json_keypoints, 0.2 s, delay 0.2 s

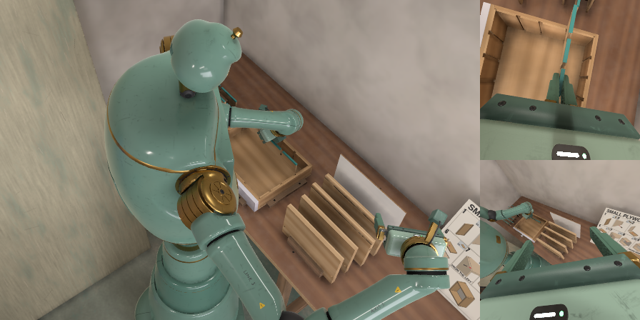R 458 -334 570, 28 79 -55, 94 -34 -1, 110. L 316 338 102, -25 47 -85, 88 47 0, 5. Base. Camera -49 -840 1566, 14 59 -80, 98 -18 4
{"right": {"points": [424.8, -428.3, 635.6, 396.9, -311.8, 570.1, 519.3, -355.6, 569.1]}, "left": {"points": [345.3, 282.0, 203.4, 327.0, 344.2, 101.7, 304.7, 332.4, 101.6]}, "base": [0.0, 0.0, 0.000]}

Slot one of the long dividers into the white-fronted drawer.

{"right": {"points": [424.6, -428.4, 635.6, 396.8, -312.0, 570.0, 519.2, -355.8, 569.2]}, "left": {"points": [344.7, 278.5, 195.9, 324.1, 339.7, 94.3, 306.4, 330.4, 94.3]}, "base": [-0.1, 0.0, 0.000]}
